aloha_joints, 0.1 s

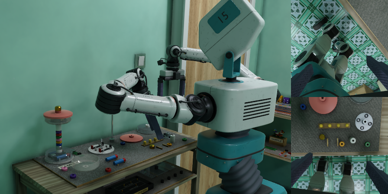R joints 116 11 -92 81 -65 96 -109, 441 -5 250, 0 0 -100, 0 -100 0, 128. L joints 135 76 -119 131 -51 87 -62, 261 226 182, -21 -33 -92, 90 -44 -4, 128. Torso joints 326. Base. Camera -771 1059 621, 78 -58 -21, -59 -81 3
[2.363, 1.331, -2.073, 2.292, -0.889, 1.514, -1.085, 1.00, 2.029, 0.192, -1.612, 1.416, -1.133, 1.683, -1.902, 1.00, 0.326, 0.000, 0.000, 0.000]

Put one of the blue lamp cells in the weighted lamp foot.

[2.457, 1.309, -2.150, 2.298, -0.958, 1.543, -1.178, 1.00, 2.028, 0.192, -1.613, 1.417, -1.134, 1.682, -1.901, 1.00, 0.326, 0.000, 0.000, 0.000]
